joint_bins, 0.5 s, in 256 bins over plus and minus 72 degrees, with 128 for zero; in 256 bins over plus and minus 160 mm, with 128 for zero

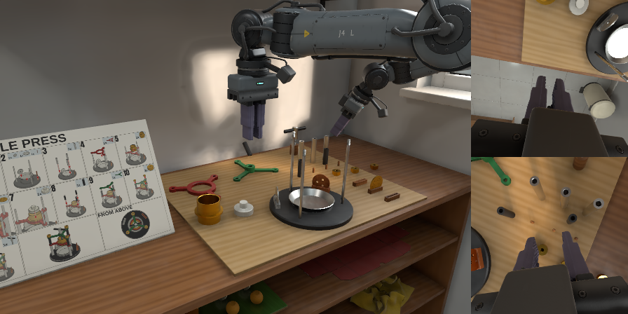R joints -7 22 -21 92 -25 -44 22, 419 -170 159, 41 24 -88, 50 -86 0, 36. L joints -37 -4 8 132 20 -95 -29, 210 310 281, 0 1 -100, 0 -100 -1, 13. Torso joints 757. Base. Camera -401 715 505, 80 -48 -36, -51 -86 -1

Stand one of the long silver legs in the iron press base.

136 132 136 102 126 166 120 97 128 128 128 128 128 128 128 34 128 128 128 128
